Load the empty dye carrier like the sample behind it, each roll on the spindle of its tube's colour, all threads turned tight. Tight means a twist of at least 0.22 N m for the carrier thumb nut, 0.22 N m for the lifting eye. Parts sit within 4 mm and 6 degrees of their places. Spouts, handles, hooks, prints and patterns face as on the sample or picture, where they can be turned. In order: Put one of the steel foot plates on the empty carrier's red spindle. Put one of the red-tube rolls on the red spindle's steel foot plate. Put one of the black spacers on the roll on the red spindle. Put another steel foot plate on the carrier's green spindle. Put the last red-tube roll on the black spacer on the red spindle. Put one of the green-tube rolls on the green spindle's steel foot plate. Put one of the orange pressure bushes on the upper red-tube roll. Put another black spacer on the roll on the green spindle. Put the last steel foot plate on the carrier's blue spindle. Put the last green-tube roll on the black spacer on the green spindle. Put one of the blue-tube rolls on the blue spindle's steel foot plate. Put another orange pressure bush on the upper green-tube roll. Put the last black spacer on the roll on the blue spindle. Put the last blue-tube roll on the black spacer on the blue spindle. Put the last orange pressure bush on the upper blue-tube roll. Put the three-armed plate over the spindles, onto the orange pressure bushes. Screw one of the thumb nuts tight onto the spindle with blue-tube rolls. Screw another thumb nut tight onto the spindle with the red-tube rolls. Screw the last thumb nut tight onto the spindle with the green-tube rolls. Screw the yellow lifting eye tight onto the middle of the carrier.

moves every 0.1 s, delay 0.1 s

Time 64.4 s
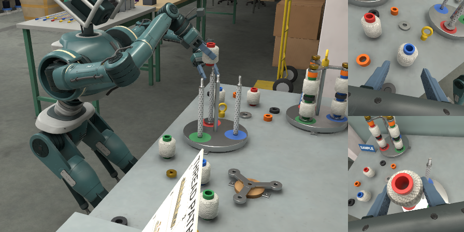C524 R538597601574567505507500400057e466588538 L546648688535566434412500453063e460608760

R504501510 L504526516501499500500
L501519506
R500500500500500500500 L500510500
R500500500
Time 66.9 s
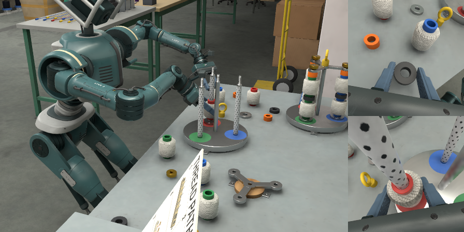C524 R540654606574567506507500400060e467618534 L547658691536567435412500452043e461607760

L497466464500502500500
L496468459500503500500
R499500500 L495468458499503500500
R492498499 L495469458499502500500
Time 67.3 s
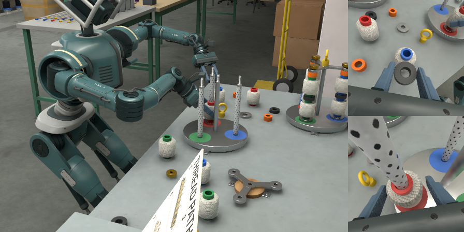C524 R540655606574567505507500400077e466618534 L545644674533567433411500455043e468608758

R482495498 L496470458500502500500
R468490498e493491489 L496469458500503500500
R458487495500500500496 L495469458499503500500
R454487486500502501500 L495468459499502500500
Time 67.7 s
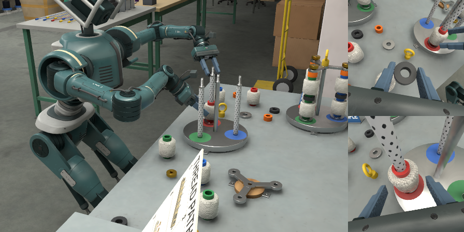C524 R527651604574567506507500400077e463616529 L543630656531567432409500459043e482609752

R457489476500503501500 L496469458500502500500
R469495462500505500500 L496469458500502500500
R482500451500507500500 L496469458500503500500e532482471
R489503446500508501500 L496469459
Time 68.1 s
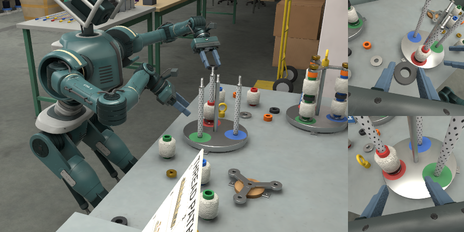C524 R513649589574567500500501400073e450615517 L541617638528567431408500462043e497605740

R491504444499509501500e457497471 L495469458500502499500
R492505444499509500500e454496473 L495473456499503500500
R492504444500508500500 L496476455499503500500
R492504445500508500500 L496483454500502500500
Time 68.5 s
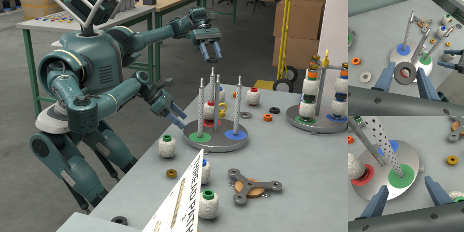C524 R509651565573567491487500401073e430614505 L539605619526567430406500465043e509598724

R492503444500508500500 L495491455500502500500
R492504444500508500500 L496498465
R492504445500509500500e458495493 L498501478
R492504445500509500500e462493496 L499501490
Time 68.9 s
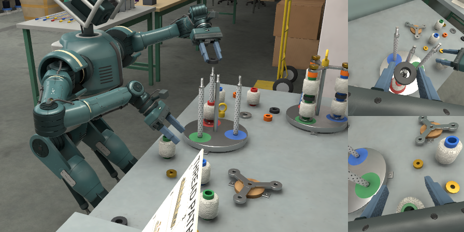C524 R506652540572567482475500403073e410613500 L537602603524567430406500467043e515594711

R492503445500508500500
R492504445499508500500
R491504445499508500500
R491504445500508500500
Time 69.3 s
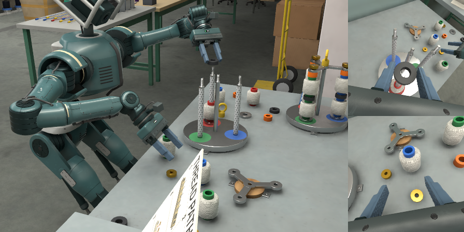C524 R502654516569567473464500407073e396612500 L537603603524567429406500467043e515594710

R491503444500509500500
R492504445500509500500
R492504445500508500500
R491504445500508500500
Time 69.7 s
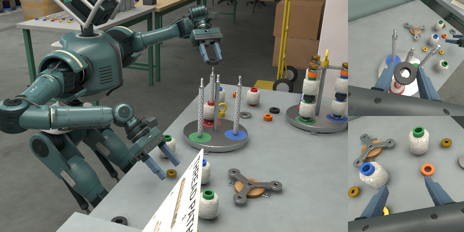C524 R498656492565568465452500412073e388612501 L537603603524567429406500467043e515594710

R491503445500508500500
R491504445500508500500
R491504446499509500500
R491504448499508500500
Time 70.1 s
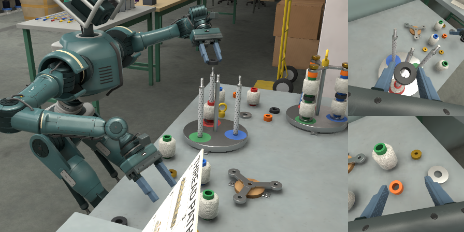C524 R494658467560568457441500419073e387612501 L537603603524567429406500467043e515594710

R492503452500507500500e507499498
R494502463500506500500e507498498
R497501477500504500500
R498501490
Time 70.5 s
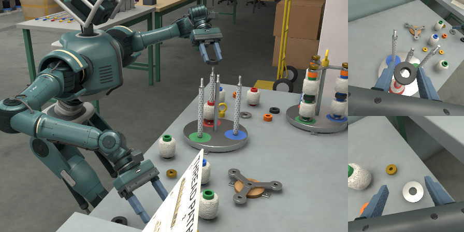C524 R492659451556568452435500424073e390612501 L537603603524567429406500467043e515594710

hold
R500500500
hold
R500501500 L500501500
R500505500 L500506500
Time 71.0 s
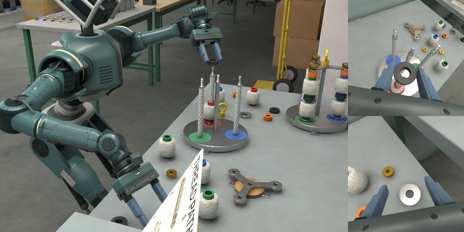C524 R492659450555568452435500424073e390612501 L537603603524567429406500467043e515594710

R500512500499500500500 L501513500
R501521500 L501520500
R501527500 L501526500e499508506
R500523501 L500533500
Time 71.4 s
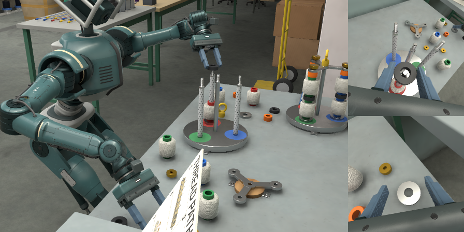C524 R492667450555567451435499424073e391613501 L537611603524567429406500467043e515597712

R500515501500500500460 L500538500
R500507500500500500460 L500544501
R500503500500500500460 L500547501
R500500500500500500460 L500541500
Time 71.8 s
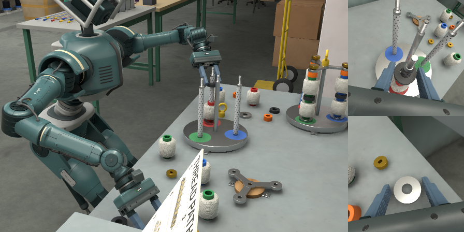C524 R492672451556567451435499424053e392614500 L537630603524566429405500467043e515606715

R500500500500500500460 L500532500
R500500500500500500490 L500521500
R500498500500500500490 L500514500500500500520
R500492500500500500490 L500507500
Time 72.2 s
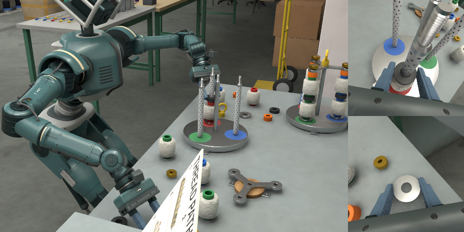C524 R492672451555567451435499424049e392614500 L537640602524566429405500467048e514610716

R500482501 L500503500
R502470507500498500500
R505463517500495500500 L499500502
R510465531500491500500 L497498508
